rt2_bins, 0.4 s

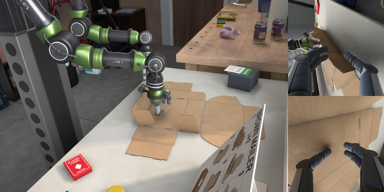R 544 3 26, 2 52 -85, 3 85 52, 31, tips 0 -21 143, 12 28 147, -12 28 147. L 404 153 60, 33 -82 -47, -17 44 -88, 40, tips 0 29 146, 12 -28 146, -12 -28 146. Base. Camera 882 -860 607, -39 78 -49, 91 40 -8

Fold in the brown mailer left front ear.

0 128 128 128 128 128 128 156 128 121 129 128 128 128 128 128 128 128 128 128 128 128 128 173 128 128 128 128 128 128 128 128 128 128 128 128
